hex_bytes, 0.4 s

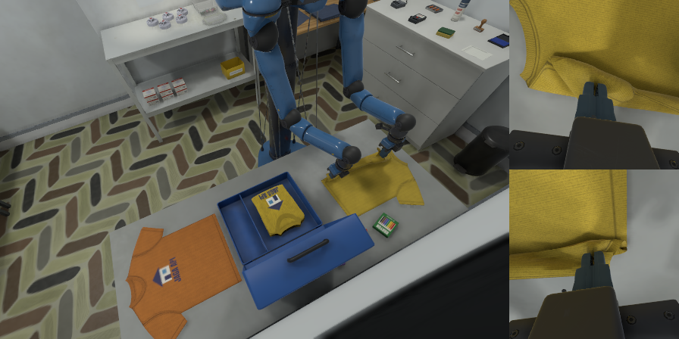R 309 995 607, -10 98 19, -90 0 -44, 3. L 567 965 698, -1 100 2, -90 0 -44, 3. Base. Camera 1823, -6 83 55, 100 8 0

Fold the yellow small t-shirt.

86782284C80C62A7FCFF78AE7FB8FF8096D37FDFCC800800800
